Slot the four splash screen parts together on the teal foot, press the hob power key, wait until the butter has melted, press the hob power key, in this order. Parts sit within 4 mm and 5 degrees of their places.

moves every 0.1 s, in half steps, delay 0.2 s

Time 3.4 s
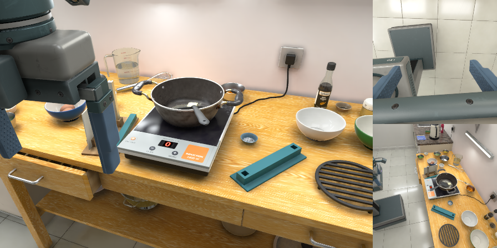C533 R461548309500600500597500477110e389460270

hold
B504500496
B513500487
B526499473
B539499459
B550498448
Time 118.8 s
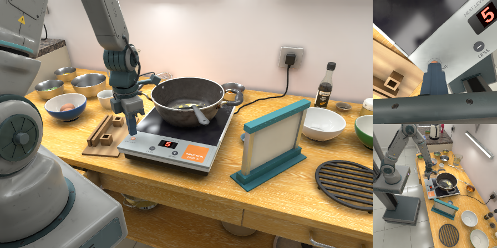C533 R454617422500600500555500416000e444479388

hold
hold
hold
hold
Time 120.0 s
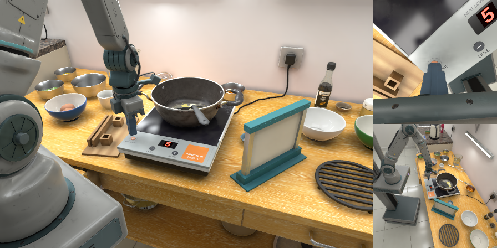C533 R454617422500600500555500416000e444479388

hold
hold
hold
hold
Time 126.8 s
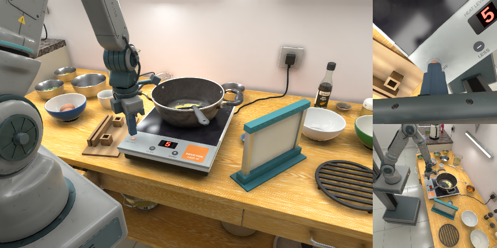C533 R454617422500600500555500416000e444479388

hold
hold
hold
hold
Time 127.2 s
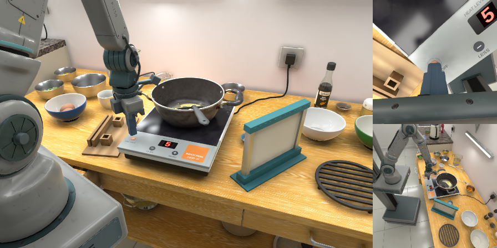C533 R454617422500600500555500416000e444479388

hold
hold
hold
hold
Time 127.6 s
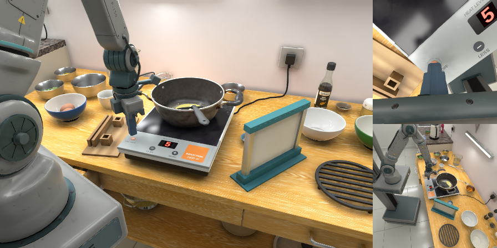C533 R454617422500600500555500416000e444479388

hold
hold
hold
hold
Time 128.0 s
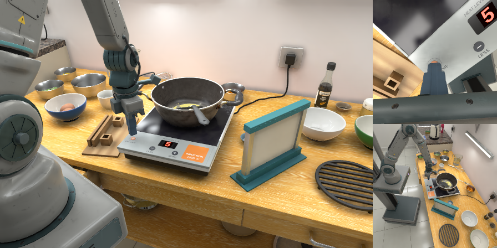C533 R454617422500600500555500416000e444479388

hold
hold
hold
hold
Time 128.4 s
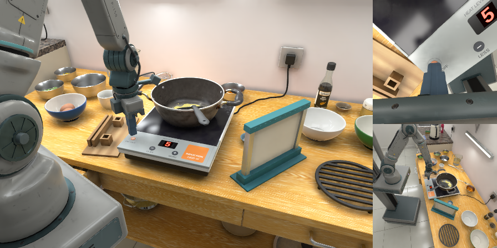C533 R454617422500600500555500416000e444479388

hold
hold
hold
hold
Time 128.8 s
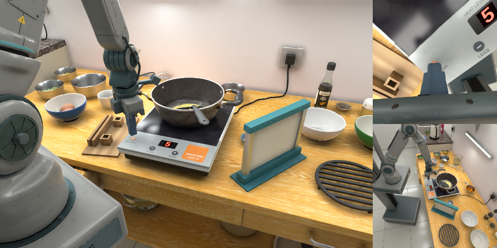C533 R454617422500600500555500416000e444479388

hold
hold
hold
hold
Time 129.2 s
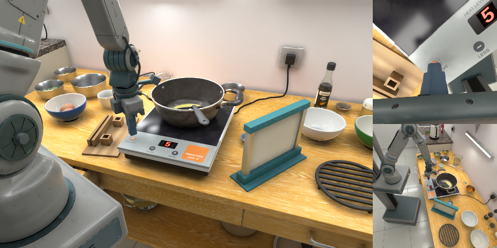C533 R454617422500600500555500416000e444479388

hold
hold
hold
hold
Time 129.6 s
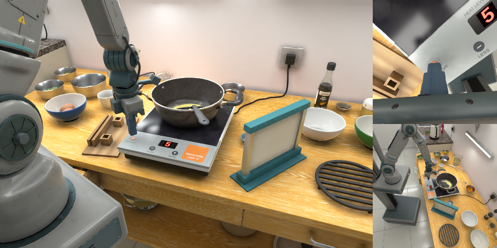C533 R454617422500600500555500416000e444479388

hold
hold
hold
hold
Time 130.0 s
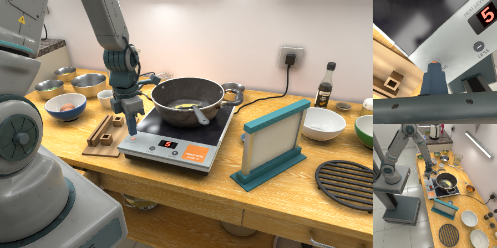C533 R454617422500600500555500416000e444479388

hold
hold
hold
hold
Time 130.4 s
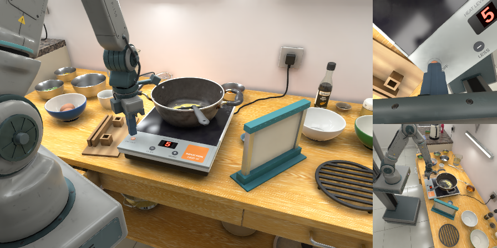C533 R454617422500600500555500416000e444479388

hold
hold
hold
hold
